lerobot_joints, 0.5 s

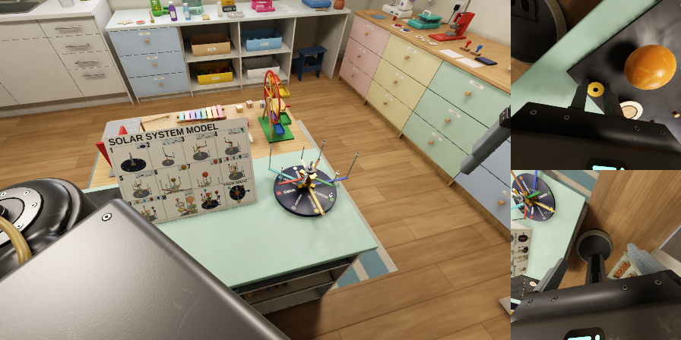R joints 156 9 -134 109 -41 52 -172, 441 -120 471, 0 0 -100, 0 -100 0, 110. L joints 91 136 -139 131 -50 -30 76, 5 503 24, 0 0 -100, -4 100 0, 27. Torso joints 749. Base. Head 36 48. Camera 114 47 683, 54 39 -74, 59 -81 0
{"right_j1.pos": 155.8, "right_j2.pos": 9.5, "right_j3.pos": -133.5, "right_j4.pos": 109.3, "right_j5.pos": -41.0, "right_j6.pos": 52.4, "right_j7.pos": -172.4, "right_grip.pos": 100, "left_j1.pos": 91.1, "left_j2.pos": 136.4, "left_j3.pos": -139.3, "left_j4.pos": 130.5, "left_j5.pos": -49.8, "left_j6.pos": -29.7, "left_j7.pos": 75.7, "left_grip.pos": 24, "t1.pos": 748.8, "forward.pos": 0.0, "left.pos": 0.0, "turn_left.pos": 0.0, "pan.pos": 36.0, "tilt.pos": 48.0}

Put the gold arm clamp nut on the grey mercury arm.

{"right_j1.pos": 155.7, "right_j2.pos": 9.4, "right_j3.pos": -133.6, "right_j4.pos": 109.1, "right_j5.pos": -41.0, "right_j6.pos": 52.4, "right_j7.pos": -172.5, "right_grip.pos": 100, "left_j1.pos": 87.1, "left_j2.pos": 132.9, "left_j3.pos": -133.7, "left_j4.pos": 132.8, "left_j5.pos": -51.7, "left_j6.pos": -27.4, "left_j7.pos": 82.4, "left_grip.pos": 15, "t1.pos": 748.9, "forward.pos": 0.1, "left.pos": 0.1, "turn_left.pos": 0.0, "pan.pos": 36.0, "tilt.pos": 48.0}
